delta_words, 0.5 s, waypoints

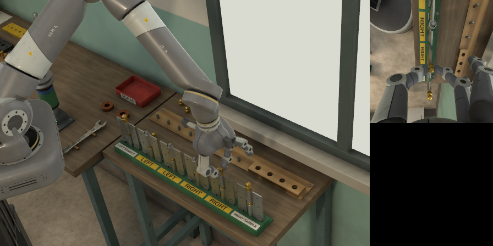R -72 1208 1187, 6 100 6, 68 -8 73, 11, tips 0 -18 175, 30 95 176, 0 16 178, -30 94 176. Camera 1365, -9 65 75, 99 14 0

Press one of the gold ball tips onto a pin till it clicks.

R left 1 up 15 away 1 tipaway 0 open 18t500492500i500518490m500508500r500520489
